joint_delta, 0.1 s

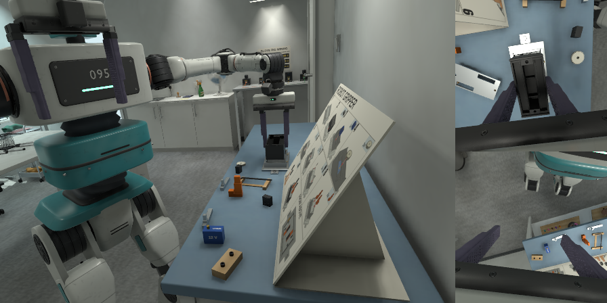R joints 127 36 -84 115 -51 100 -95, 300 -114 302, 0 0 -100, 0 100 0, 128. L joints 106 86 -108 113 90 -88 141, 367 434 68, 0 0 -100, -91 -42 0, 58. Torso joints 329. Base. Camera 811 -336 351, -62 72 -32, 78 62 -10

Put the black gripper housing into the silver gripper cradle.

L498498500497500502498490 B500500500
